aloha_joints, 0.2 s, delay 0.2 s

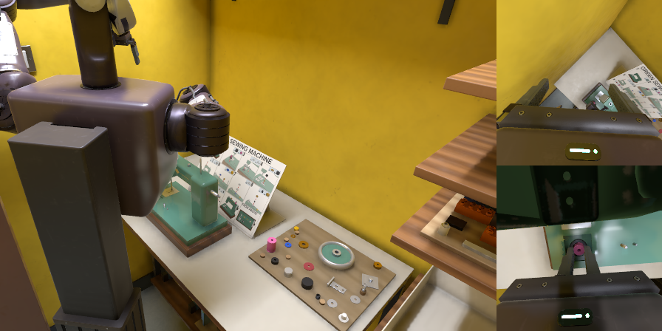R joints 86 -14 -122 72 -66 -3 -141, 433 78 75, 13 -12 -98, -66 -76 0, 18. L joints 147 27 -130 80 -74 34 137, 601 216 553, 38 -1 -92, -1 -100 1, 110. Torso joints 810. Base. Camera -601 -372 822, 87 7 -48, 11 -99 6
[2.574, 0.468, -2.261, 1.392, -1.283, 0.599, 2.393, 1.00, 1.495, -0.249, -2.122, 1.252, -1.157, -0.054, -2.453, 0.17, 0.810, 0.000, 0.000, 0.000]

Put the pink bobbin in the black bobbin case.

[2.574, 0.467, -2.261, 1.391, -1.283, 0.599, 2.393, 1.00, 1.485, -0.205, -2.111, 1.254, -1.113, -0.017, -2.499, 0.00, 0.810, 0.000, 0.000, 0.000]
